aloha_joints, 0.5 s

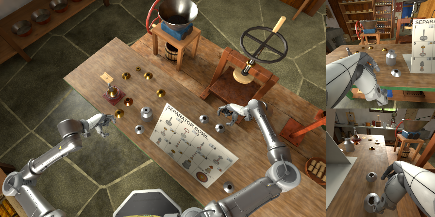R joints 57 85 -65 76 139 -62 -28, 595 -504 69, -28 41 -87, 88 47 -6, 38, tips 13 14 127, 16 88 129, 7 47 80, -11 43 71. L joints 39 58 -30 129 73 -65 52, 560 132 131, -21 -46 -86, -91 42 0, 38, tips 13 -14 127, 16 -88 129, 7 -47 80, -11 -43 71. Torso joints 625. Base. Camera 198 -123 1155, 41 -3 -91, -7 -100 0
[0.687, 1.010, -0.532, 2.256, 1.266, -1.134, 0.907, 0.36, 0.013, -0.014, 0.127, 0.016, -0.088, 0.129, 0.007, -0.047, 0.080, -0.011, -0.043, 0.071, 0.998, 1.487, -1.142, 1.331, 2.428, -1.083, -0.496, 0.36, 0.013, 0.014, 0.127, 0.016, 0.088, 0.129, 0.007, 0.047, 0.080, -0.011, 0.043, 0.071, 0.625, 0.000, 0.000, 0.000]

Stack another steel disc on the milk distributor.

[0.688, 1.010, -0.532, 2.255, 1.267, -1.135, 0.907, 0.37, 0.013, -0.013, 0.127, 0.016, -0.088, 0.128, 0.007, -0.047, 0.081, -0.011, -0.043, 0.072, 0.942, 1.488, -1.147, 1.269, 2.524, -1.109, -0.657, 0.37, 0.014, 0.014, 0.127, 0.016, 0.089, 0.130, 0.007, 0.047, 0.080, -0.011, 0.044, 0.070, 0.624, 0.000, 0.000, 0.000]
